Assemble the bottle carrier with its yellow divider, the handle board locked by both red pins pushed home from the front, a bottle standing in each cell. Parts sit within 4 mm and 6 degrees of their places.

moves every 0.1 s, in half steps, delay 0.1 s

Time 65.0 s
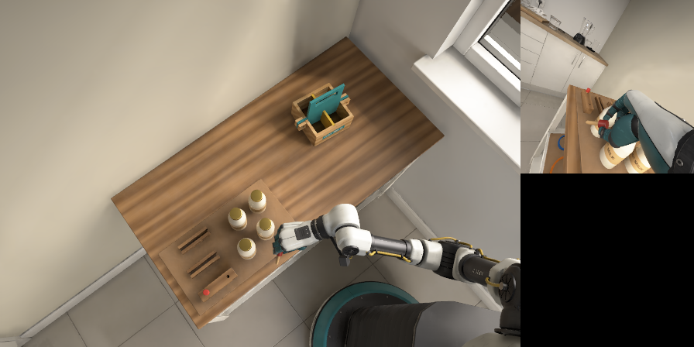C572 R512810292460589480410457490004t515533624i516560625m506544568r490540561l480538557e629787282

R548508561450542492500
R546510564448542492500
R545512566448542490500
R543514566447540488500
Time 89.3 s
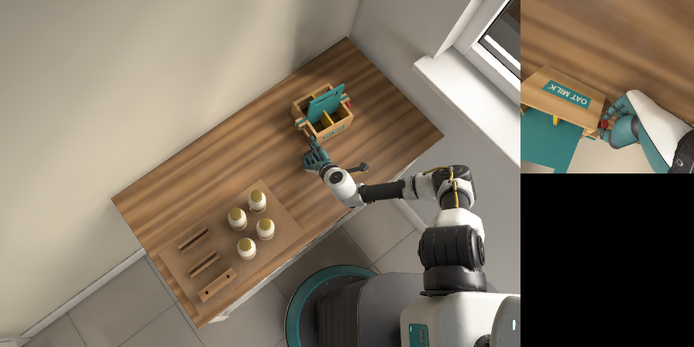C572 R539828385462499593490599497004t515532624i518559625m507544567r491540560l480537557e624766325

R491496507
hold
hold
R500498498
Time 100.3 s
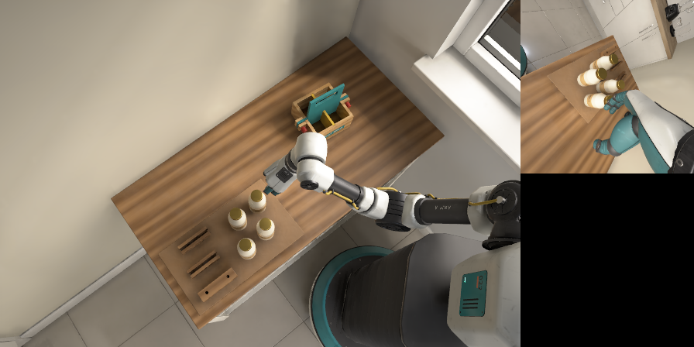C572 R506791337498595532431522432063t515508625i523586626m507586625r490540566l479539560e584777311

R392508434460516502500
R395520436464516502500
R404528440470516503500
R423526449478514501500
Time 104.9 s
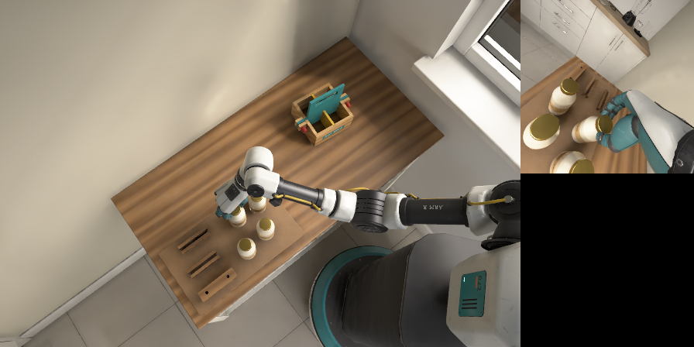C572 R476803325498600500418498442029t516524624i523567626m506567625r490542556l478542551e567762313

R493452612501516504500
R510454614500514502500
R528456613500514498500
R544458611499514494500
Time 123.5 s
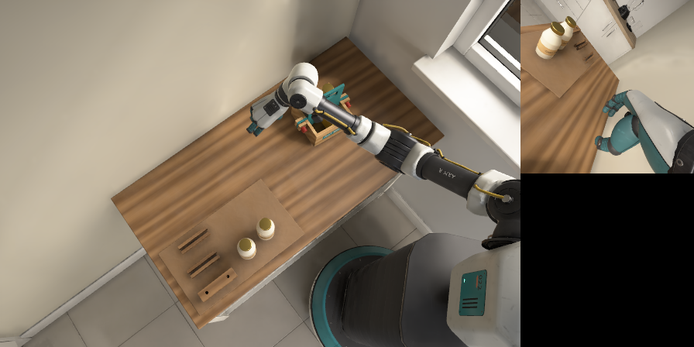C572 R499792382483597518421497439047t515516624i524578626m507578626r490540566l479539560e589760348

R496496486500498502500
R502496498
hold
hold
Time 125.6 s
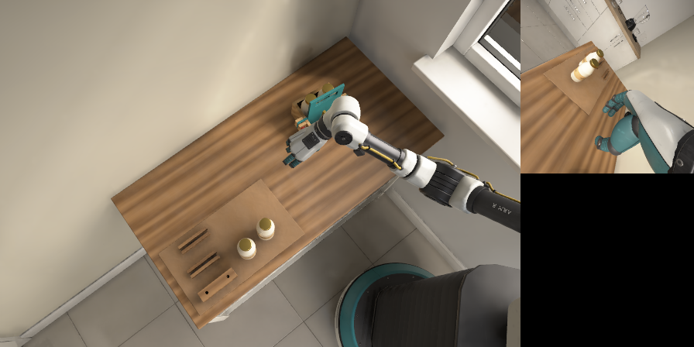C572 R526792359481597518423497437047t515516624i524578626m507578626r490540566l479539560e617762325

hold
hold
hold
R487496472503496504500t500492500i500508500m500509500
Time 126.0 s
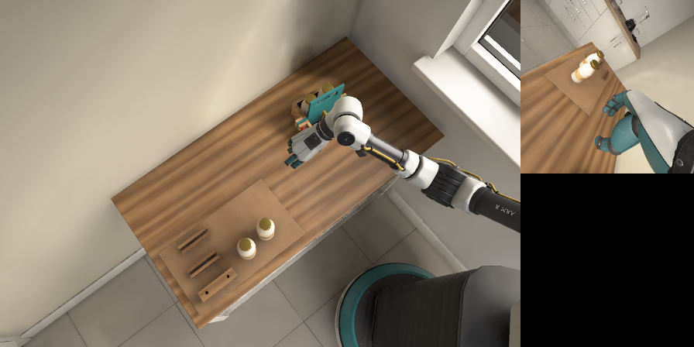C572 R526792358482597518423497437047t515516624i524578626m507578626r490540566l479539560e617761325

R473496442505492505500
R455496408509488509500m500507499
R444496389512486510500
R438500378512486512500
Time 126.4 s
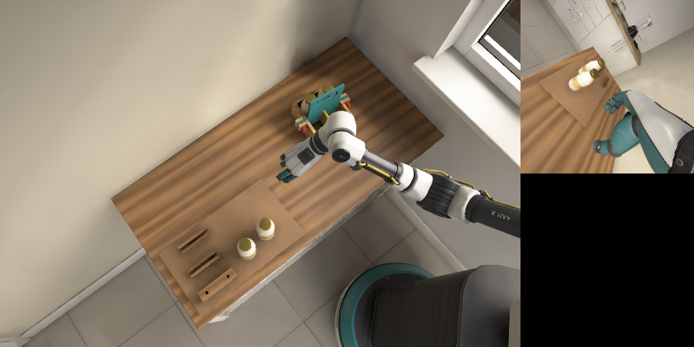C572 R519792346476595521427496432063t515508624i524585626m507586625r490540566l479539560e614765318

R438506376512486514500
R443516381514486514500
R450524388516488512500
R461526409513490508500
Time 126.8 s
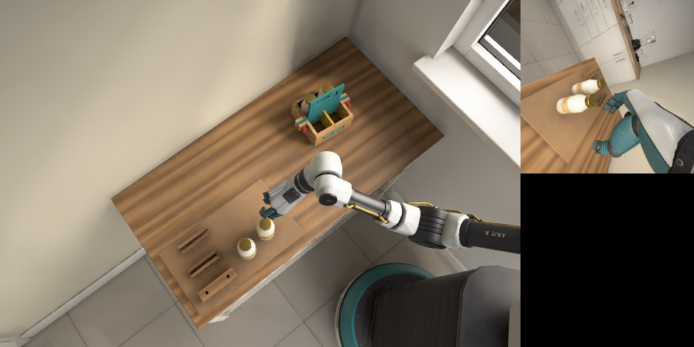C572 R506795321465590527434497425063t515508624i524586626m507586625r490540566l479539560e607769299

R474522435511492504500
R486514466507494503500
hold
R502498498
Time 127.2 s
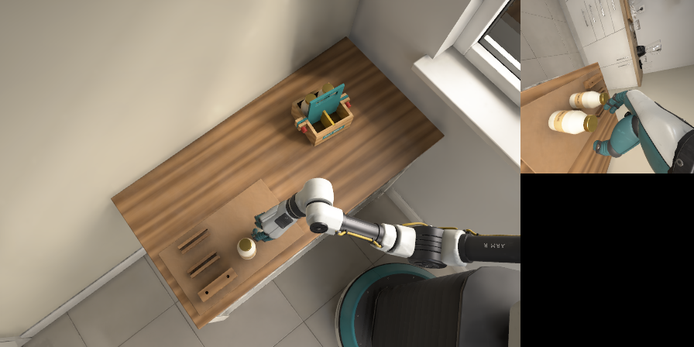C572 R501799310461587531438500421063t515508624i524586626m507586625r490540566l479539560e604770287

hold
hold
R502508498t500506500i500497500m500495500
R500520498
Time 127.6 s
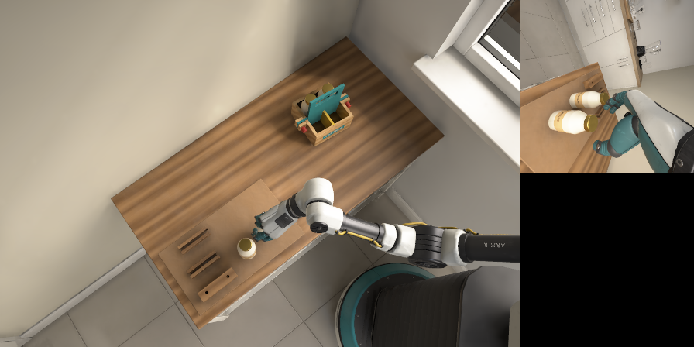C572 R501800310461587530438500421062t515509624i524585626m507585625r490540566l479539560e604770287

R500528500502502500500i500497500m500495500
R500526500t500504500i500496500m500495500
R502526498t500504500i500496500m500495500
R502522498i500496500m500495500
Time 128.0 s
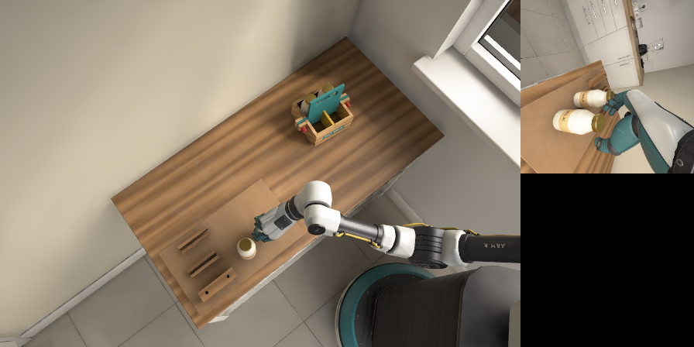C572 R500806310461587531438500422050t515515624i524580626m507578625r490540566l479539560e605771286

R502514498t500504500i500494500m500495500
Rt500504500i500494500m500495500
Rt500504500i500494500m500495500
Rt500504500i500493499m500495500
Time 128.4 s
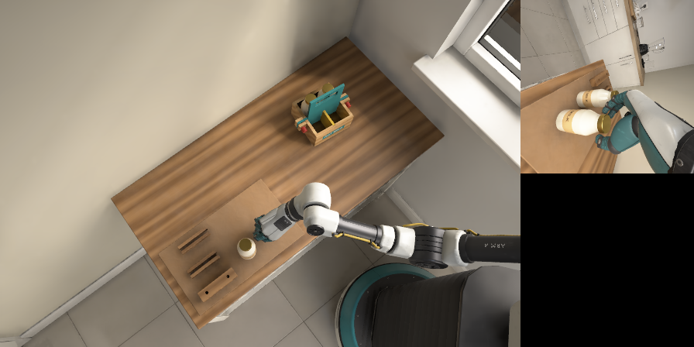C572 R500808310461587531438500422039t515519625i524574626m507572625r490540566l479539560e605771286

Rt500504500i500493500m500495500
Rt500504500i500494500m500495500
Rt500500499i499500500m500495500
Rt501506499i499496499m500498499
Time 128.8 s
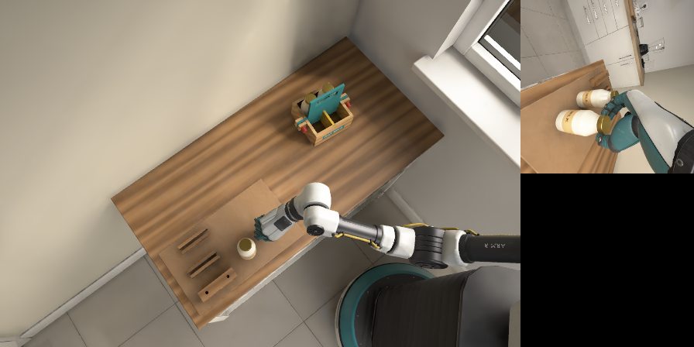C572 R500808310461587531438500422032t515521625i524569626m507568625r490540566l479539560e605771286

Rt502518496i499492498m499494498r500500498l500500498
Rt502528492i499486496m499490495r500500497
Rt502529491i498485496m499488495l501500497
R502496500i498483495m500486495r500500497
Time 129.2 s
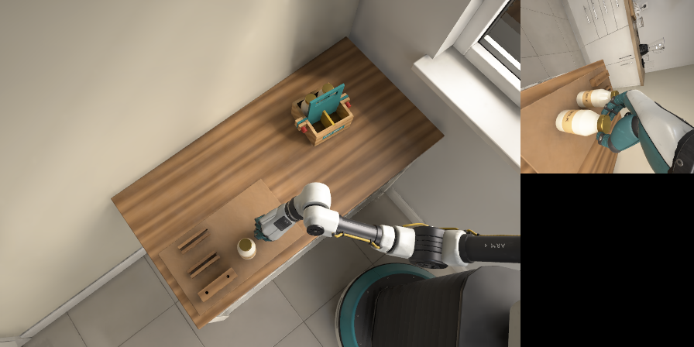C572 R500808310461587531438500422029t515524624i524569626m506567625r490540563l479539558e605771286

R500496500r500500497l501500497
hold
Rt503528491r500500497l500500498
Rr500500497l500500498
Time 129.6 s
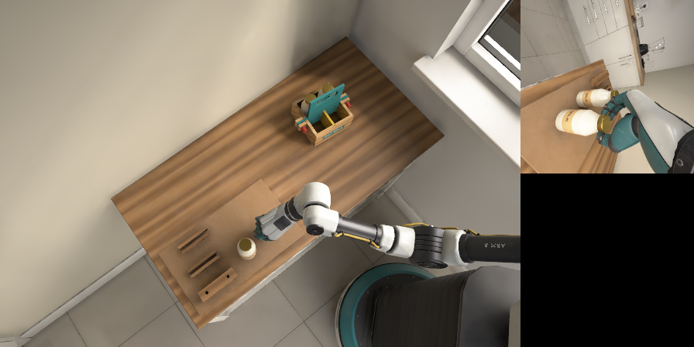C572 R500808311461587531438500422029t515524624i525568625m506567625r490540561l479539555e605771287

hold
R507486505r500501498l500501498
R513468518
R529450544500502502500
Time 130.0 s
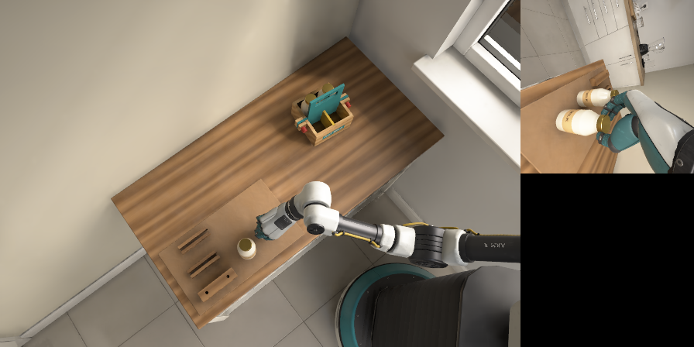C572 R501808311461587531438501422029t515524624i525568626m506567625r491540558l479540553e605771287

R548442571500504502500r499501499l500501499
R565446593500506500500
R571446602500506500500
R573448606500506500500r500501499l500501499
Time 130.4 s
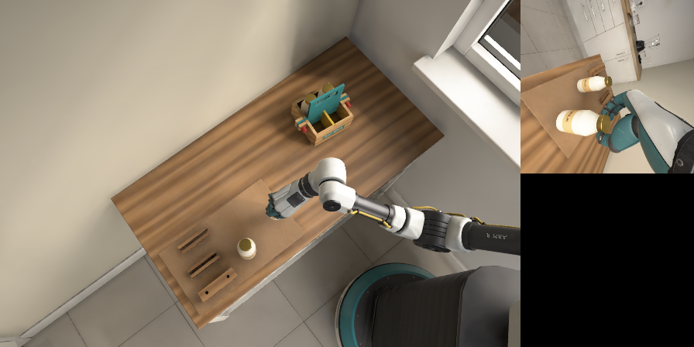C572 R511798328462586533435500424029t515524624i525568626m506567625r490541557l479541552e611773297

R571448602500506500500
R571448602500506500500
R573448604500506500500
R575452604500508500500
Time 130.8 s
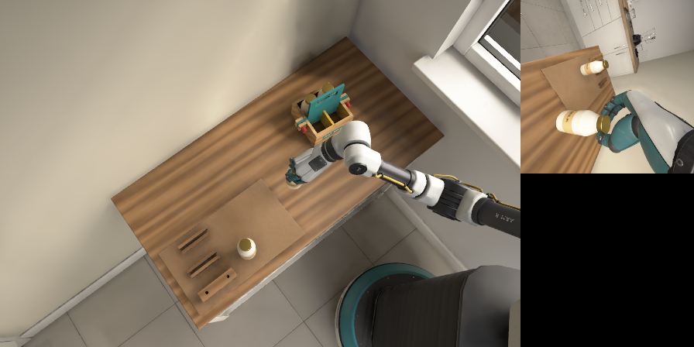C572 R527787353463586534432500427029t515524624i525568625m506567625r490542556l478542551e627770323

R577454603500508500500
R577460603500510500500
R579466603500510500500
R582476607500512500500
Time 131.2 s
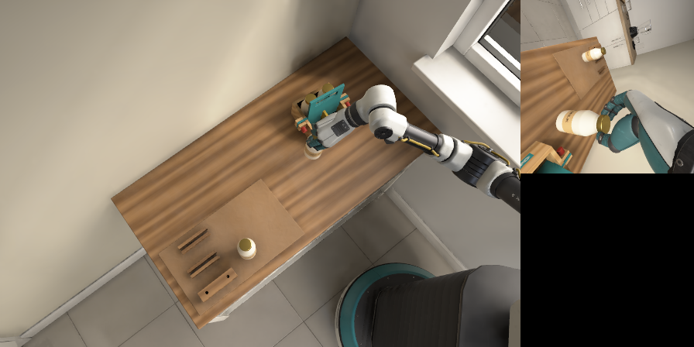C572 R541780372465586536428500431029t515524624i525568625m506567625r490542556l478542551e639762337

R579486605500512500500
R577496605502514500500
R572504596502514500500
R555512578502512500500
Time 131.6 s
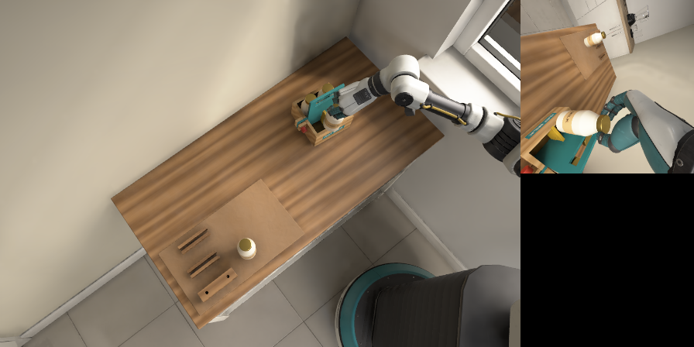C572 R557779395469586539422500438029t515524624i525568625m506567625r490542556l478542551e655747350

R531520558502508500500
R513518532
R504508512500502500500
hold
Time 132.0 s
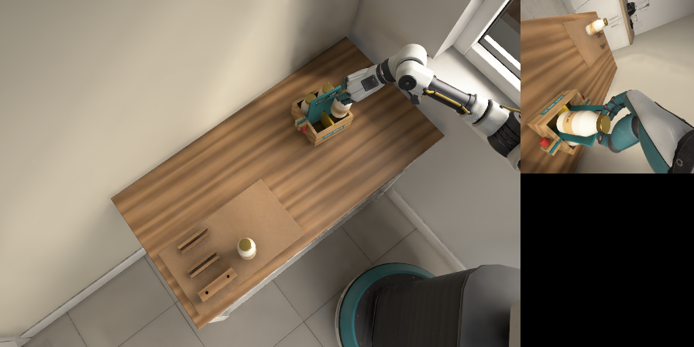C572 R563784406470586541419500442029t515524624i525568625m506567625r490542556l478542551e657744351

hold
hold
hold
hold
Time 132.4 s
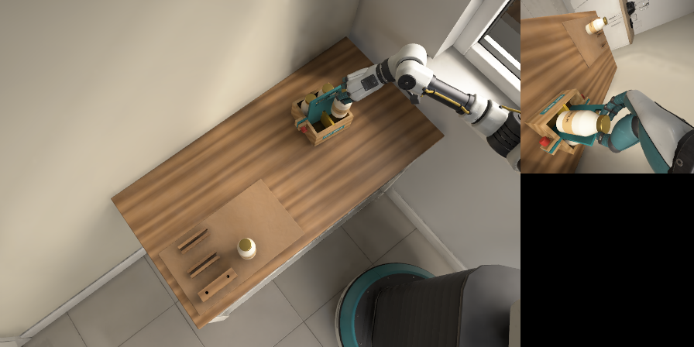C572 R563784406471586541418500442029t515524624i525568625m506567625r490542556l478542551e657744351

R501494494
hold
hold
hold
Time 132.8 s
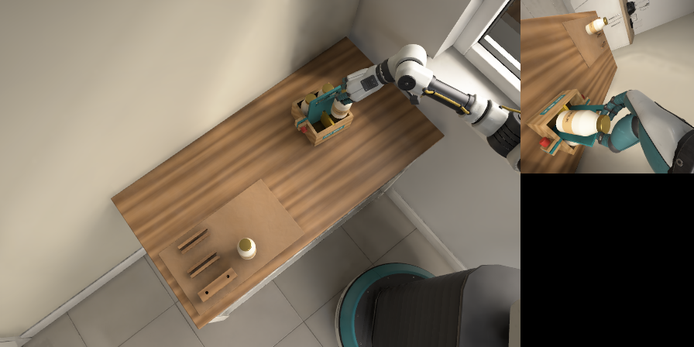C572 R563784406471586541419500442029t515524624i525568625m506567625r490542556l478542551e657744351

R499506506498500498500
R494518513495502495500
R493524507
R496520501
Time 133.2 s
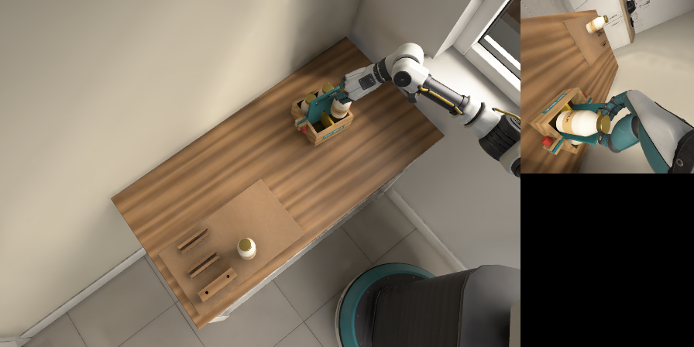C572 R562787408473588539418500443029t515524624i525568625m506567625r490542556l478542551e652746350

R501520496
R503522495
R503538495
R501554496
